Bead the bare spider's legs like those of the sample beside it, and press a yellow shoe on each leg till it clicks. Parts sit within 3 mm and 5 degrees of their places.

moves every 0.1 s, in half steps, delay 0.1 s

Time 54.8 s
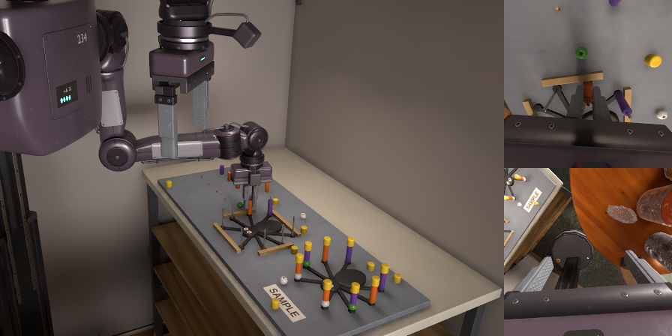C522 R480557421500600500476500403110e406485402 L506667580500600500596500527012e419618559

hold
hold
L499494502
L497474507
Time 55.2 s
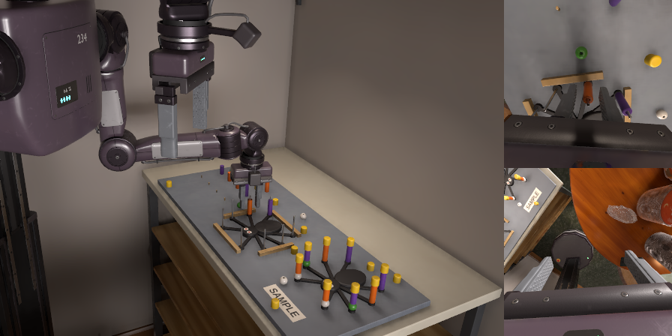C522 R480557421500600500476500403110e406485402 L506667580500600500596500527034e419618559

L494454518500498498500
L488456544500490500500
L484472570500480500500
L481490587500474500500
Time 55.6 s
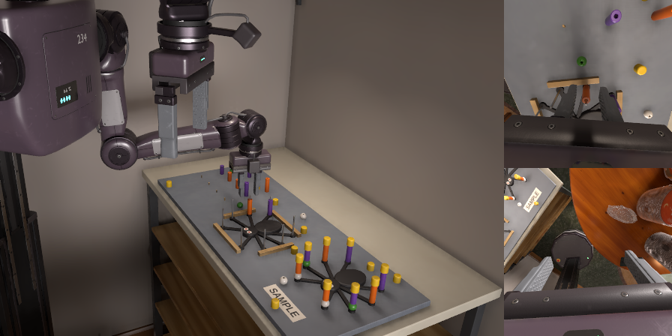C522 R480557421500600500476500403110e406485402 L504659589500600500594500534034e419617562

L479502593500472500500
L477508596500468500500
L478508598500466500500
L478506598500464500500
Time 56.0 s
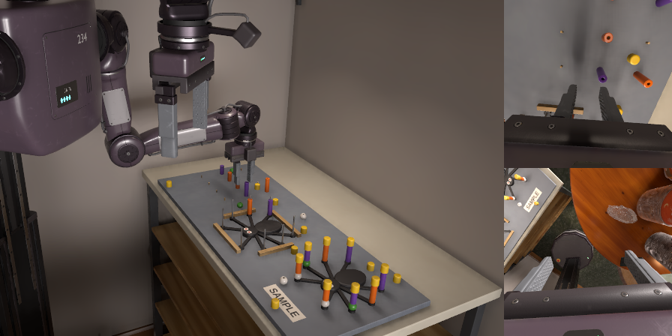C522 R480557422500600500476500403110e406485402 L500660607500600500585500553034e421617564

L477506596502464500500
L477506596502466500500
L478506598502466500500
L478506598502466500500
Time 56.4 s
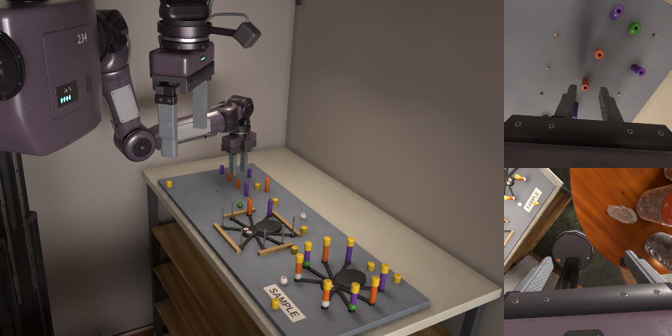C522 R480557422500600500476500403110e406485402 L496662628500600500568500573034e427615570

L479506593500470500500
L479508585500474500500
L483514574502478500500
L487520550502486500500
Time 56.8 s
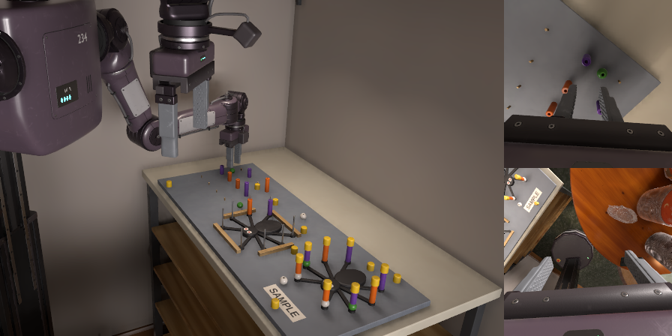C522 R480557422500600500476500403110e406485402 L492664648500600499550500587034e434611579

L491522525
L496514509
hold
L498498499
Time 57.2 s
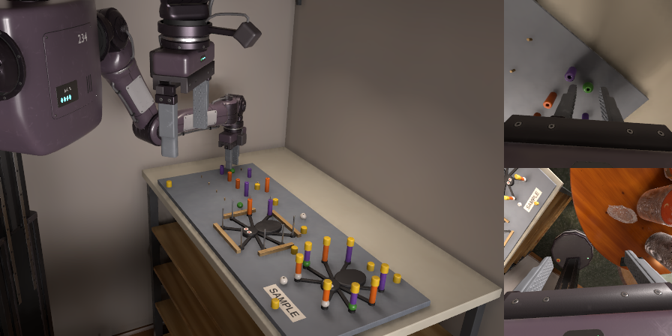C522 R480557422500600500476500403110e406485402 L491668654500600500547500588034e437609582

hold
hold
hold
L500512498
L500526498
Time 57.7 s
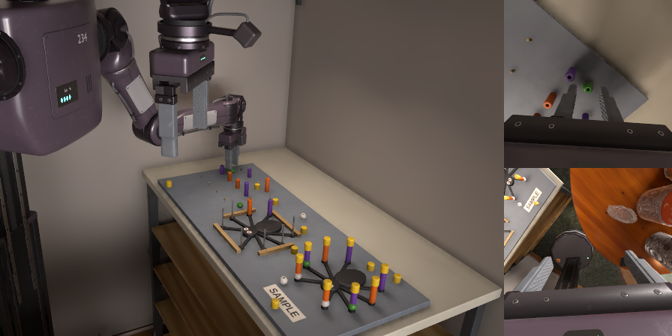C522 R480557422500600500476500403110e406485402 L491669654500600500547500588034e438609582

L500524498
L500514500
hold
L498500499
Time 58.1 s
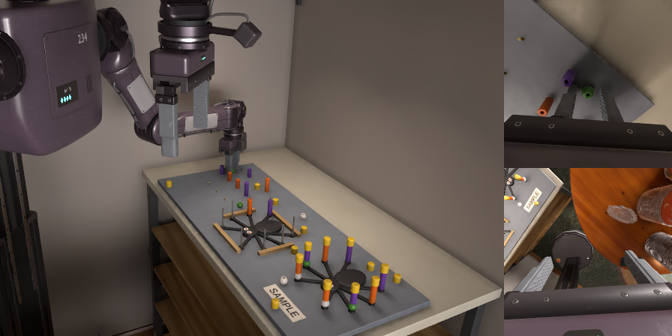C522 R480557422500600500476500403110e406485402 L491674654500600500547500588034e439609582

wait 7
L498496499500500500466
hold
L498498499
hold
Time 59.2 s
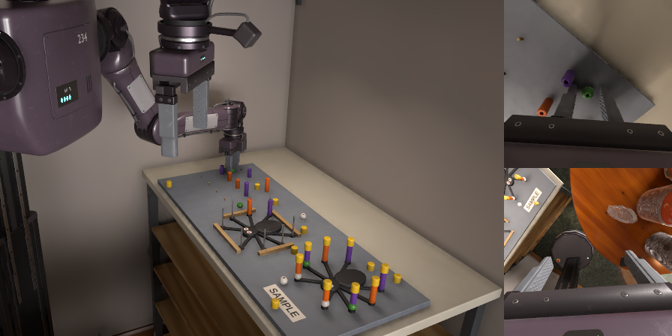C522 R480557422500600500476500403110e406485402 L491674654500600500547500588034e439609582

hold
hold
L499482494
L499456486
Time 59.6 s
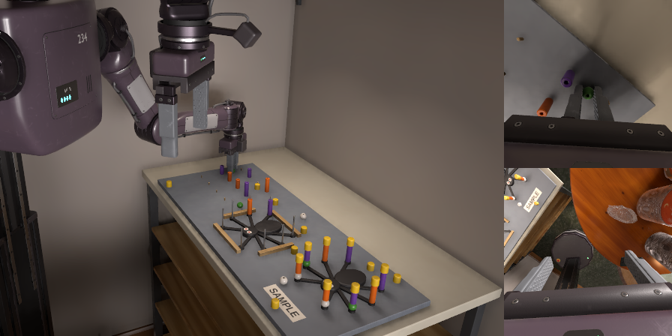C522 R480557422500600500476500403110e406485402 L491674654500600500547500588016e438609582

L498444466
L501450436
L502464411
L503476399
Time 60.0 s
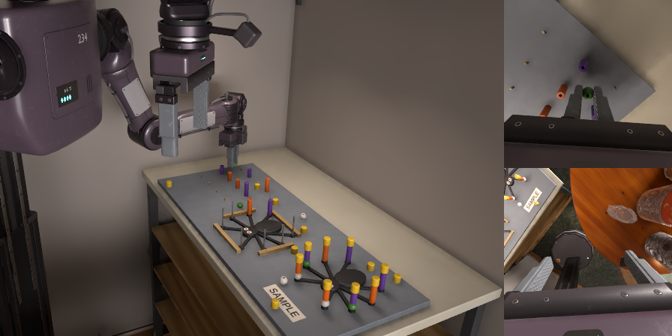C522 R480557422500600500476500403110e406485402 L492663644500600500547499588016e431613577

L502484395e453520460
L502486395e454516463
L502484395e457512473
L502484397e459506481
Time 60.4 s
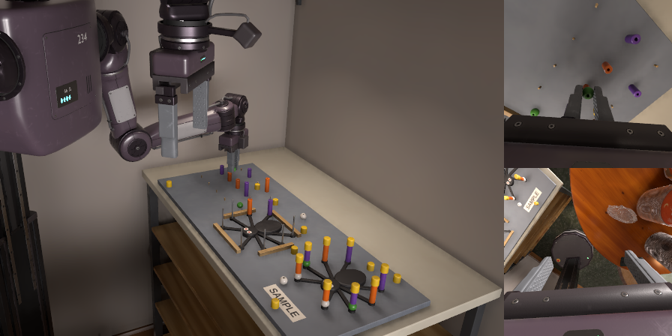C522 R480557422500600500476500403110e406485402 L492660624500600501547499588016e423616570

L502486397
L504486396
L504486396
L502484397
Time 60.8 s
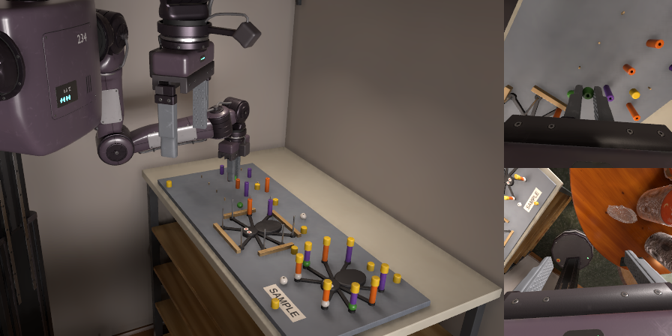C522 R480557421500600500476500403110e406485402 L494656598500600500547499588016e412617568

L502486403
L502490411
L501496428
L501506451
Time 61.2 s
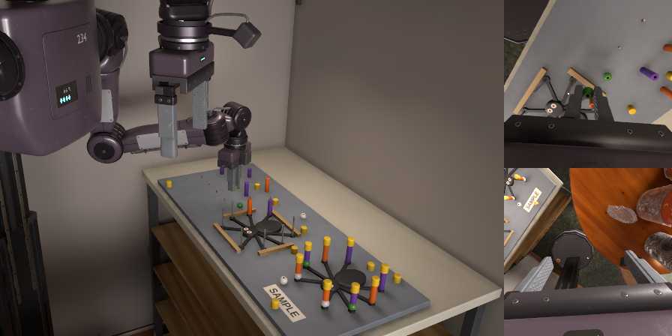C522 R480557421500600500476500403110e406485402 L494654577500600500547500588016e409616570

L501510471
hold
L500502500
hold
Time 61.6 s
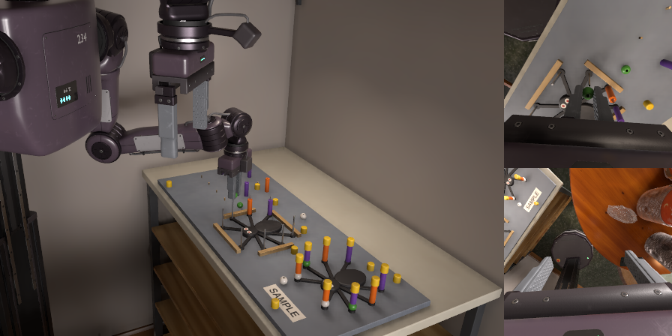C522 R480557421500600500476500403110e406485402 L495655572500600500547500588016e409617569

hold
hold
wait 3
L497500503
hold
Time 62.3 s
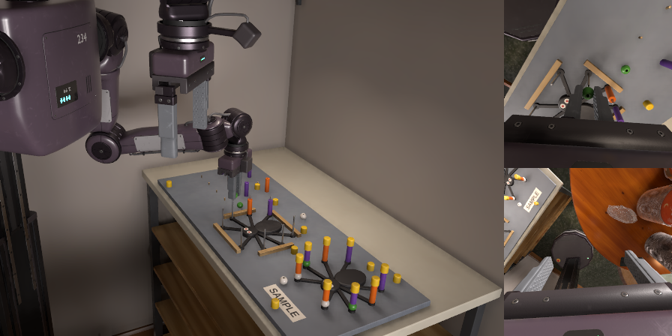C522 R480557421500600500476500403110e406485402 L495656572500600500547500588016e409617569

hold
hold
L496504501
L492508502
L490510502
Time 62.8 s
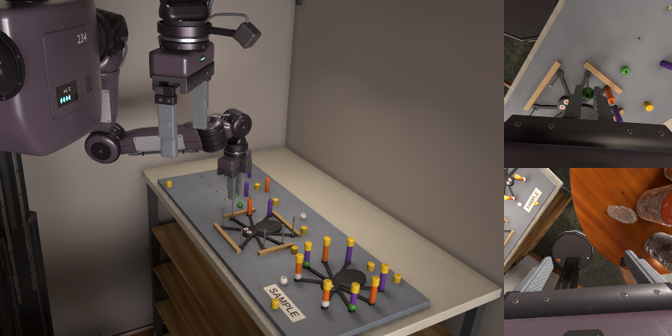C522 R480557421500600500476500403110e406485402 L494657573500600500547500588016e408617569

L492512502
L496516501
L498524499
L500538498
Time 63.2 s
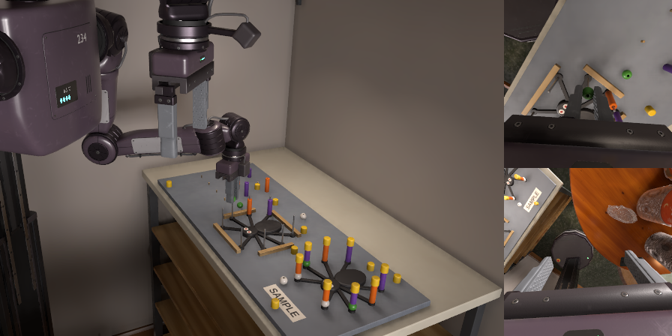C522 R480557421500600500476500403110e406485402 L494660573500600500547500588016e407617567

L500552500
L498548500
L498534499
L498516499
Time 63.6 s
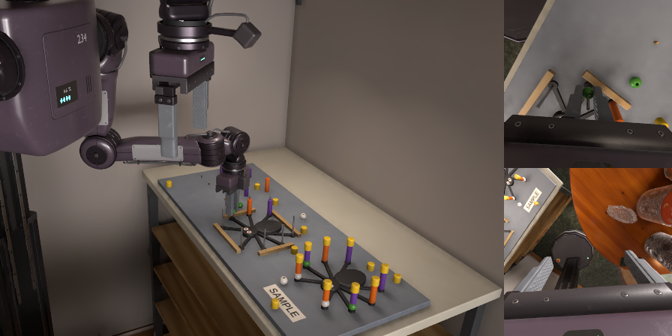C522 R480557421500600500476500403110e406485402 L494670573500600500547500588016e407617561

L498506500
L498500500
hold
hold
hold
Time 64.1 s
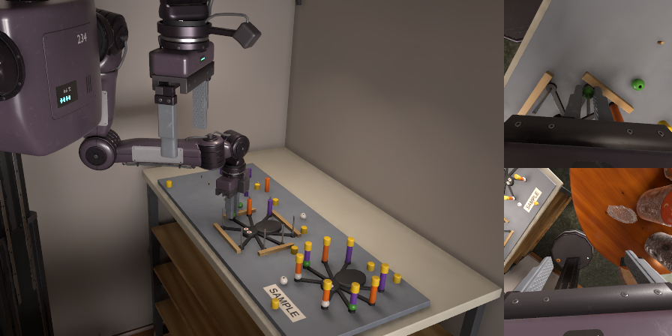C522 R480557421500600500476500403110e406485402 L494671573500600500547500588016e407618559

L498498500500500500518
hold
hold
hold
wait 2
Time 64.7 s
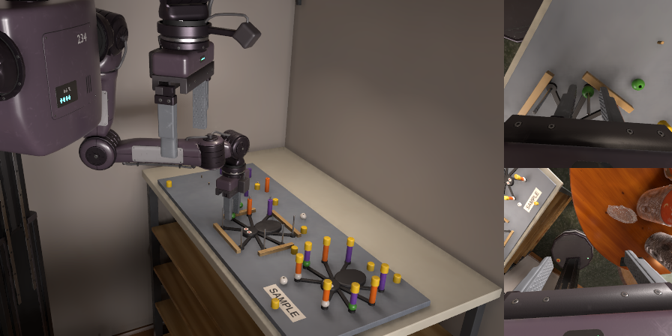C522 R480557421500600500476500403110e406485402 L494671573500600500547500588034e407618560

L498484500
L498458500
L497432507
L495416515
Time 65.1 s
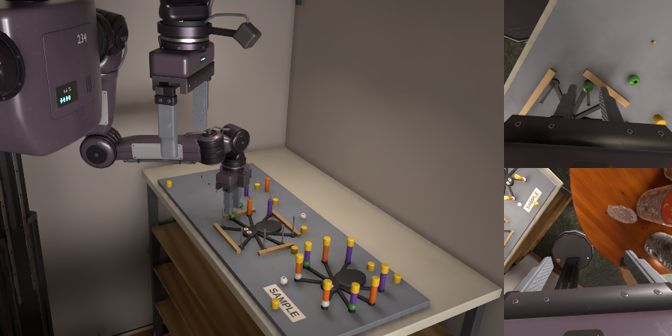C522 R480557421500600500476500403110e406485402 L494665573500600500547500588034e407617562

L494424534
L490446560e508498517
L486474581
L485498592
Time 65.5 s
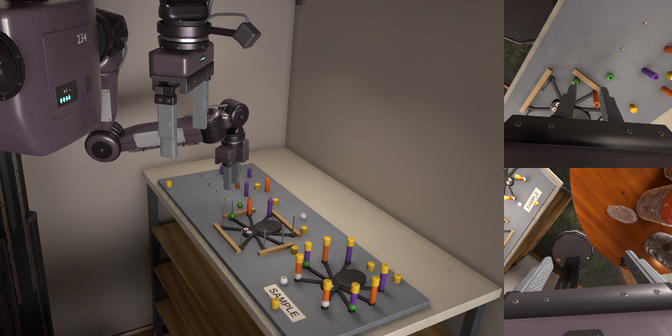C522 R480557421500600500476500403110e406485402 L492651585500600500547500588034e408616570

L484512598
L482516599
L482516599
L483516601
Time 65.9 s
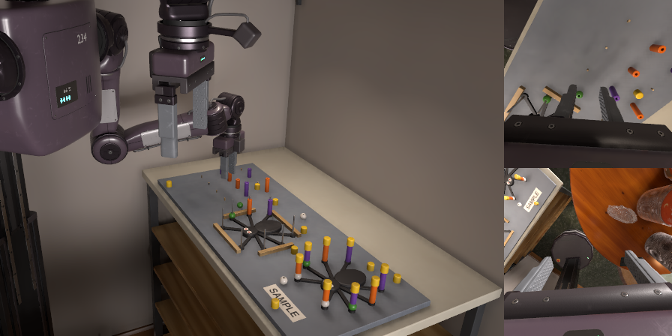C522 R480557421500600500476500403110e406485402 L489654604500600499547500588034e410617568

L485514600
L484514598
L482516599
L482516599
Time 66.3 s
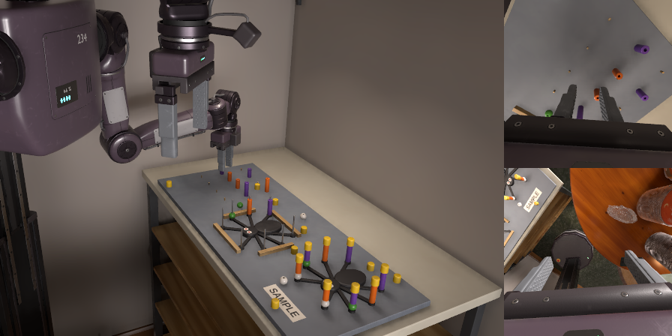C522 R480557422500600500476500403110e406485402 L486657626500600499547501588034e418617570

L483516594
L485516586
L489518566
L492520545
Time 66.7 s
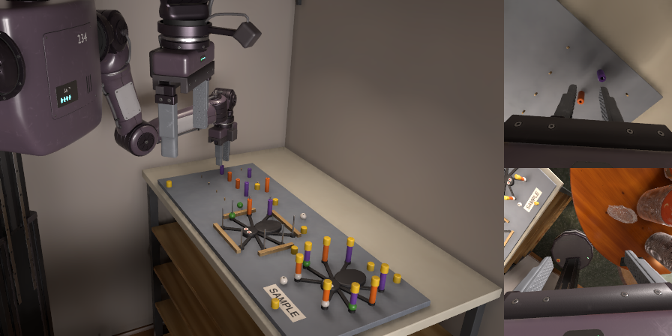C522 R480557422500600500476500403110e406485402 L483662646500600499547501588034e427614576

L493514524
L496504507
hold
L498498499
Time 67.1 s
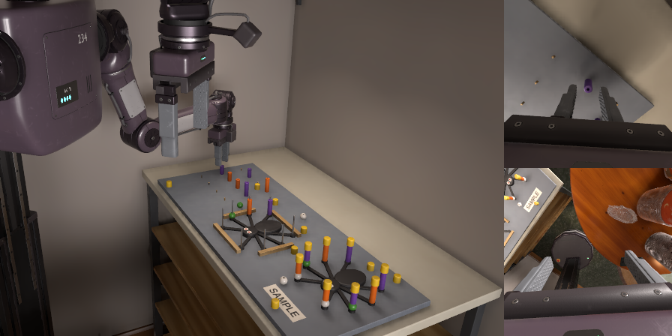C522 R480557422500600500476500403110e406485402 L482664650500600500547500588034e430613579

hold
L500510500
L500528500
L500534498
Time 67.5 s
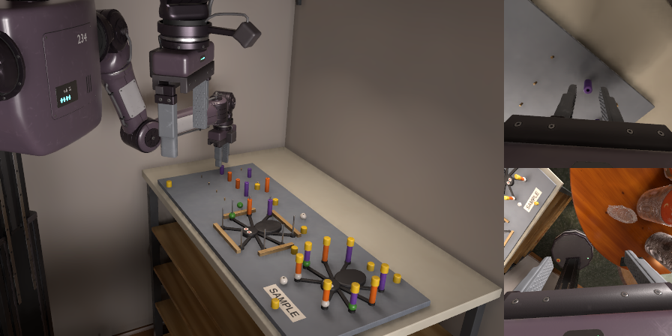C522 R480557422500600500476500403110e406485402 L482666651500600500547500588034e430613578

L500526498
L498512499
hold
hold
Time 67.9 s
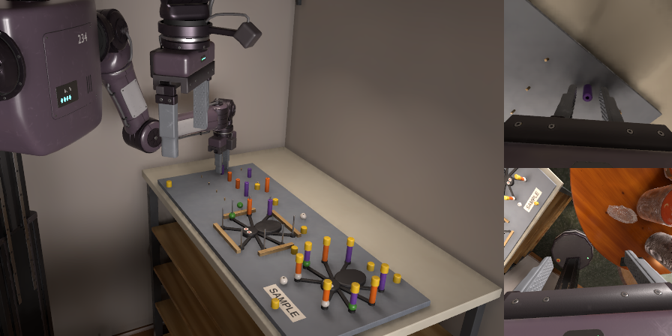C522 R480557422500600500476500403110e406485402 L482671651500600500547500588034e432613578

L498498499
hold
hold
L497498497
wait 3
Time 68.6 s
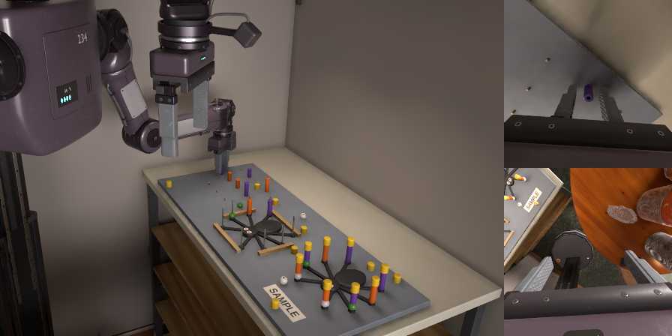C522 R480557422500600500476500403110e406485402 L482672650500600500547500588034e431613577

L498498499500500500466
hold
hold
hold
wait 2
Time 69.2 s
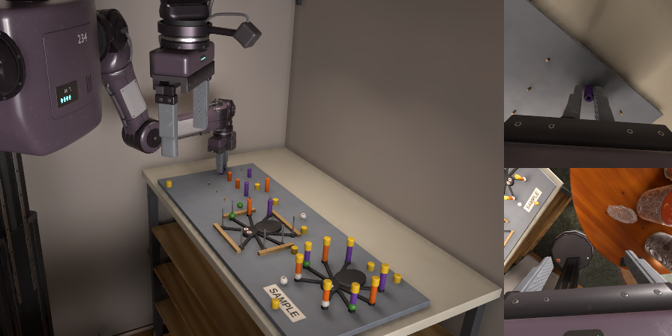C522 R480557422500600500476500403110e406485402 L482671650500600500547500588012e431613577

hold
hold
L500482498
L499454496
L500438482
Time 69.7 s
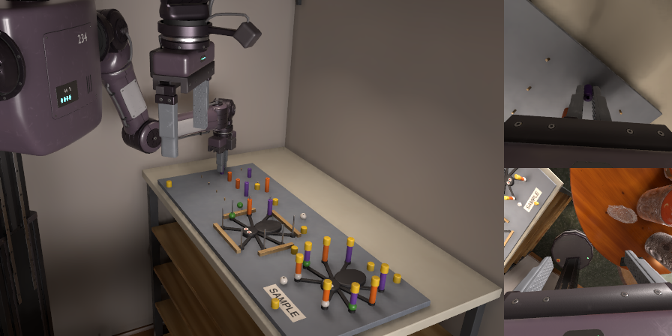C522 R480557422500600500476500403110e406485402 L482669650500600500547500588012e430613578

L504442458
L508458430
L513474408
L514484396
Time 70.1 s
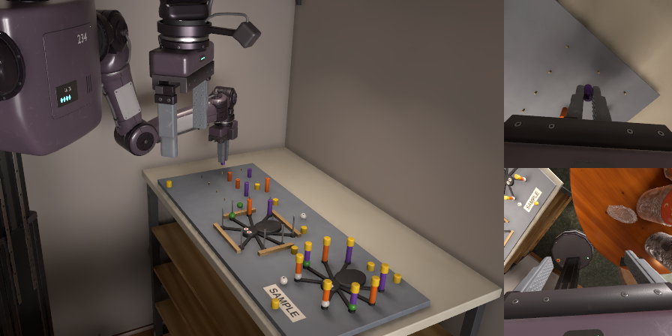C522 R480557422500600500476500403110e406485402 L484658639500600500547500588012e423615574

L516486393
L514486394
L514488396e466506479
L514488394
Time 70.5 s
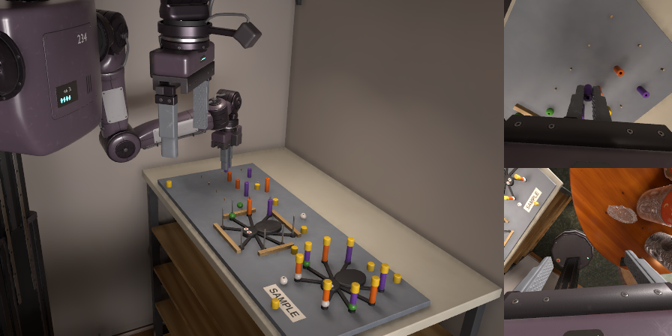C522 R480557422500600500476500403110e406486402 L488655616500600500547500588012e414617569

L514486396
L516486395
L516486395
L513488400
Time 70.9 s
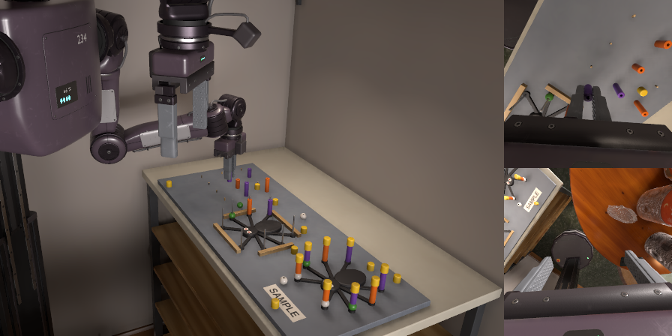C522 R480557421500600500476500403110e406486402 L491653596500600500547500588012e409617569

L513490408
L511496425
L506508449
L502512473
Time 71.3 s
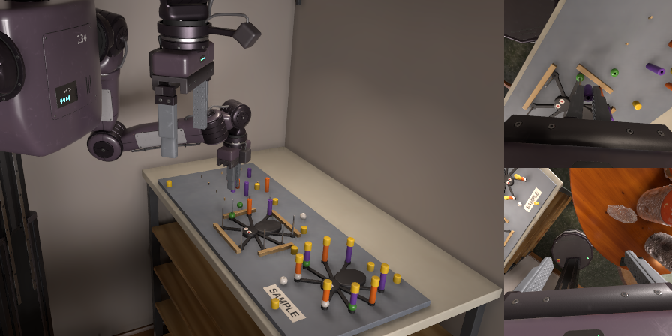C522 R480557421500600500476500403110e406486402 L494651576500600500547500588012e409616572

L500508490
hold
hold
hold
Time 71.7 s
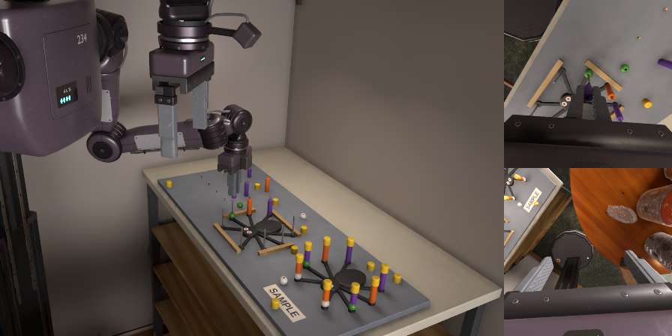C522 R480557421500600500476500403110e406486402 L495653572500600500547500588012e409616571

hold
hold
hold
L499500502
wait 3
L496504501
L492508502
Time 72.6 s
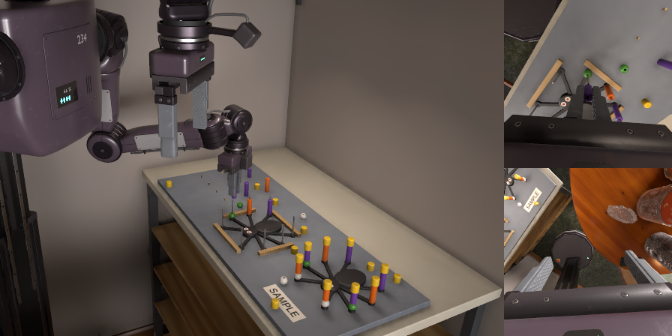C522 R480557421500600500476500403110e406486402 L495654572500600500547500588012e409617570

L490510502
L491512504
L497516503
L498522499
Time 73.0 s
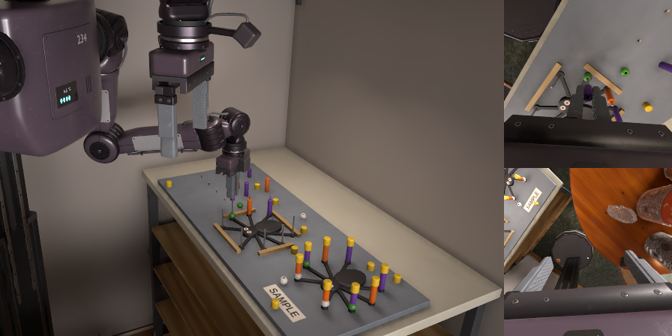C522 R480557421500600500476500403110e406486402 L494657573500600500547500588012e407617568

L500530498
L498538500
L498534500
L498524499
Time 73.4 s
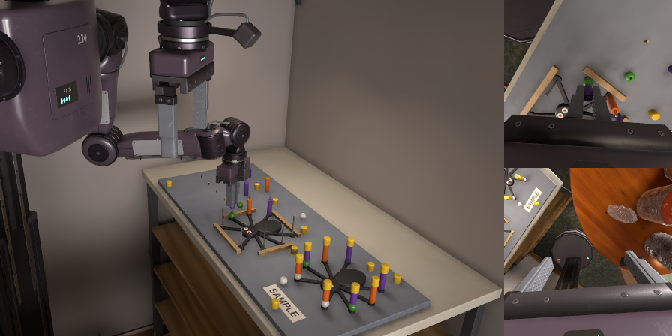C522 R480557421500600500476500403110e406486402 L494663573500600500547500588012e407617566

L498512499
hold
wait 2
L498500500500500500522
hold
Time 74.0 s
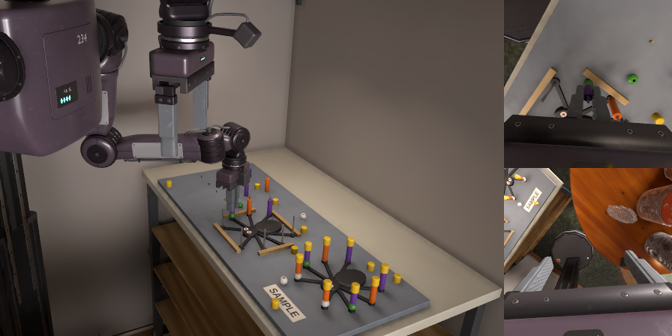C522 R480557422500600500476500403110e406486402 L494666573500600500547500588012e407617563

hold
hold
L498498500
hold
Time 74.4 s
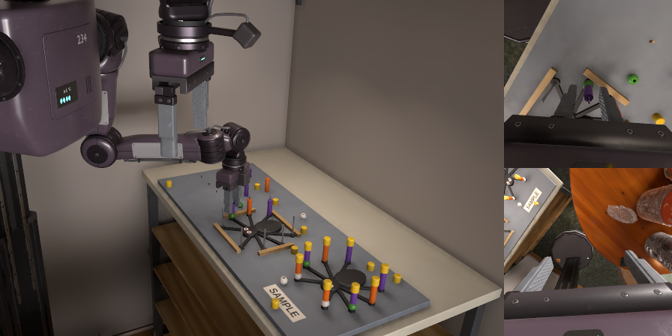C522 R480557421500600500476500403110e406486402 L494666573500600500547500588034e407617563

L498482500
L500452502
L517438502
L542444504
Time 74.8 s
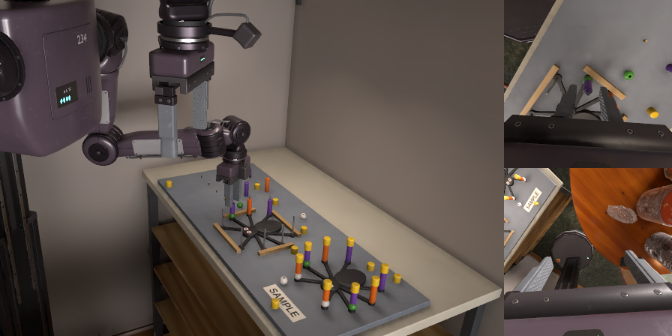C522 R480557421500600500476500403110e406486402 L495658573500600500547500588034e409617568

L570466508
L591494509
L603510511
L605514510
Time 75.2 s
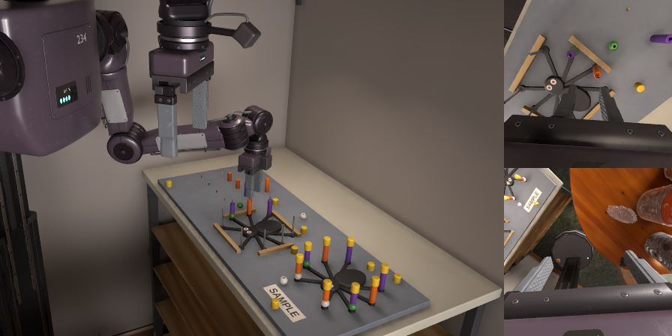C522 R480557421500600500476500403110e406486402 L514655575499600500547500588034e428616568

L605514510
L603514511
L595522510
L582536507
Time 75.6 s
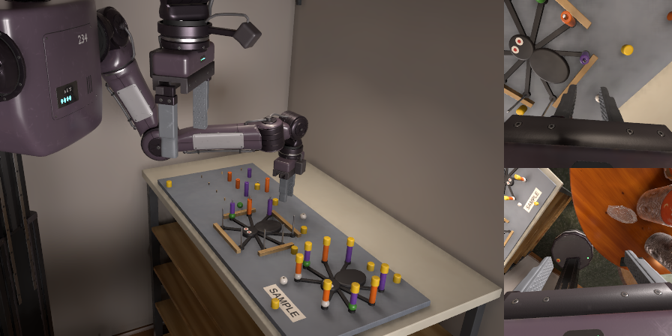C522 R480557421500600500476500403110e406486402 L537659577499600500547500589034e450609563

L556544503
L527544500
L506534501
L498514500
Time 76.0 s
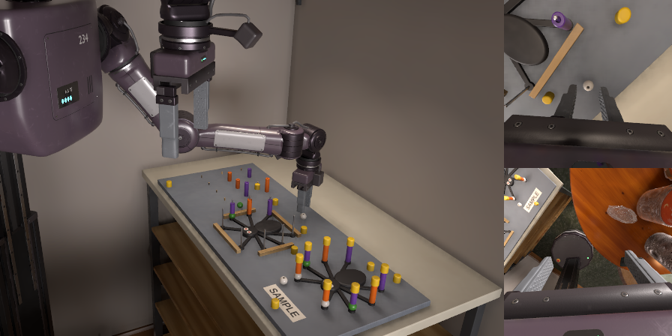C522 R480557421500600500476500403110e406486402 L545667578499600500547501588034e458604560

hold
hold
hold
L500514498
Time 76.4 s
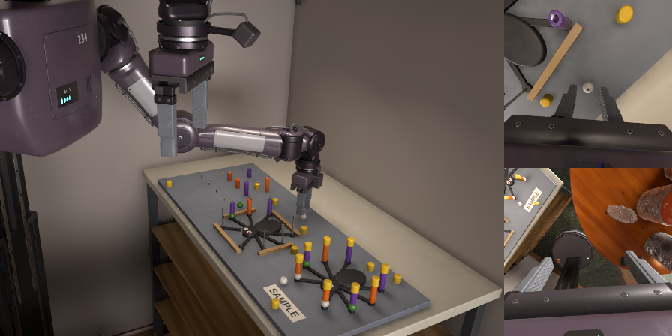C522 R480557421500600500476500403110e406486402 L545668578500600500547500588034e459603559

L500528498
L498524499
L498514500
L498506500
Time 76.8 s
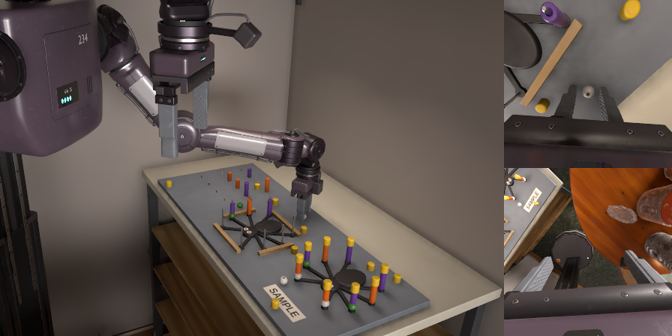C522 R480557421500600500476500403110e406486402 L545673577500600500547500588034e460603558

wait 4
L496498501500500500466
hold
hold
hold
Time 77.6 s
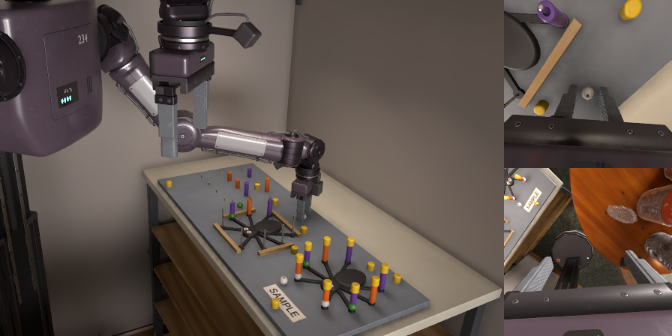C522 R480557421500600500476500403110e406486402 L545674578500600500547500588027e460603558

hold
L498498499
L489488496
L473470492
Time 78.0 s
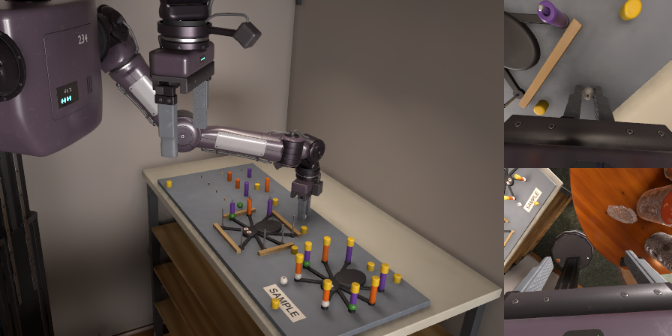C522 R480557421500600500476500403110e406486402 L545673577500600500547500588017e459603558

L449460485
L422462475
L406468469
L402470468
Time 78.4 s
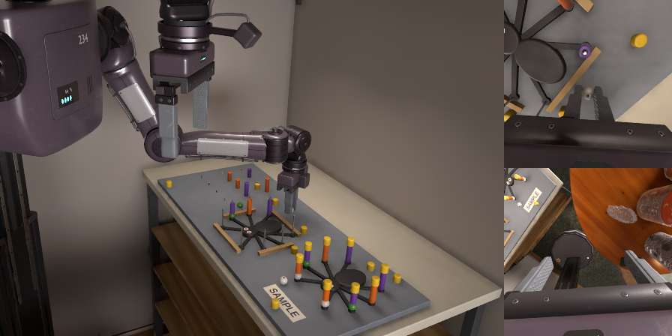C522 R480557421500600500476500403110e406486402 L530665573501600500547499588017e443612560

L404472467e411526523
L406472469
L404472469
L404472469
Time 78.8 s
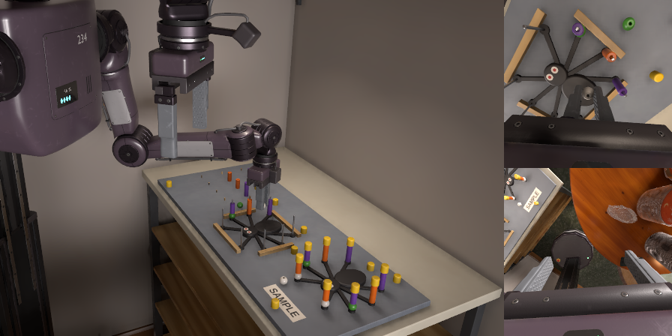C522 R480557421500600500476500403110e406486402 L512660566501600500547500588017e427616564

L407474471
L415476473
L433486479
L454500486
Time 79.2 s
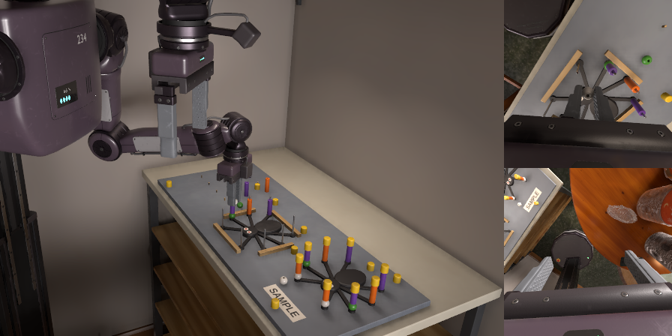C522 R480557421500600500476500403110e406486402 L492654560500600500547500588017e408616573

L472508494
L489506498
L496504501
hold
